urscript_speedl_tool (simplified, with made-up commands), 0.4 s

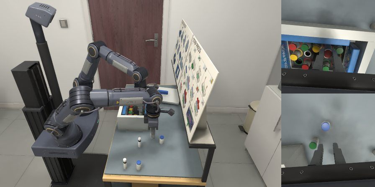R 51 695 738, 0 100 0, -6 0 -100, 23. L -10 673 925, 0 100 0, -6 0 -100, 18. Base. Camera 774, -1 52 85, 100 2 0

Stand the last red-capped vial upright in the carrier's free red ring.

right: speedl(in_tool([0.000, 0.000, 0.000, 0.00, 0.00, 0.00]), a=5)
right: rq_move(201)
left: speedl(in_tool([0.000, -0.001, 0.053, 0.00, 0.00, 0.00]), a=5)
left: rq_move(255)
set_base([0.000, 0.000, 0.000])
